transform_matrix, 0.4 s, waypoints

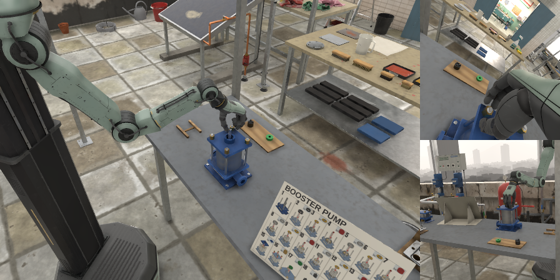R 592 416 213, 1 0 -100, 71 70 0, 30, tips 19 32 148, 31 81 150, 8 81 149, -13 49 80. Base. Camera 850 -624 1049, -25 72 -65, 95 33 0
matrix: -0.700 0.714 0.007 0.592 0.714 0.700 -0.004 0.416 -0.008 0.002 -1.000 0.213; gripper: 0.030; thumb: 0.019 0.032 0.148; index: 0.031 0.081 0.150; middle: 0.008 0.081 0.149; ring: -0.013 0.049 0.080
base: 0.000 0.000 0.000

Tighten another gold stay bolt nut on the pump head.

matrix: -0.924 0.383 -0.001 0.594 0.383 0.924 -0.002 0.416 0.001 -0.002 -1.000 0.213; gripper: 0.022; thumb: 0.019 0.037 0.148; index: 0.031 0.075 0.150; middle: 0.008 0.076 0.149
